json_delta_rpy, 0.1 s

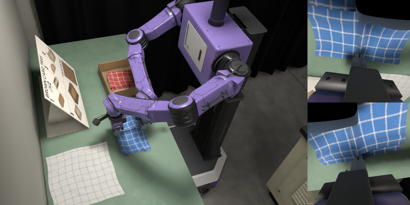R 399 131 17, 4 0 -100, -3 -100 0, 2. L 525 129 16, -4 0 -100, 2 100 0, 2. Base. Camera 704 939 1185, -26 -60 -75, -94 33 7

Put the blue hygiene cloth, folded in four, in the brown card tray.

{"right": {"position": {"x": -0.8, "y": -0.2, "z": 7.8}, "rotation": {"roll": -0.1, "pitch": -0.3, "yaw": -0.2}, "grip": 0.03}, "left": {"position": {"x": 0.2, "y": -0.1, "z": 7.2}, "grip": 0.04}}
